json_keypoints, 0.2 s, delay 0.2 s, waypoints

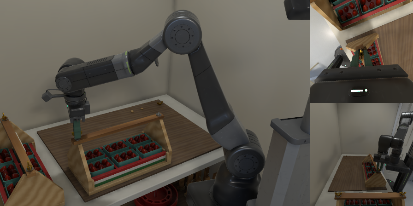R 317 489 216, 0 0 -100, 100 2 0, 14. Base. Camera -676 552 834, 85 -29 -45, -29 -95 5
{"arm": {"points": [317.4, 489.2, 336.0, 300.1, 489.0, 216.1, 333.9, 489.8, 216.0]}, "base": [0.0, 0.0, 0.000]}

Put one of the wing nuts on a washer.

{"arm": {"points": [317.2, 489.2, 334.0, 304.2, 494.5, 214.1, 329.8, 484.3, 214.0]}}
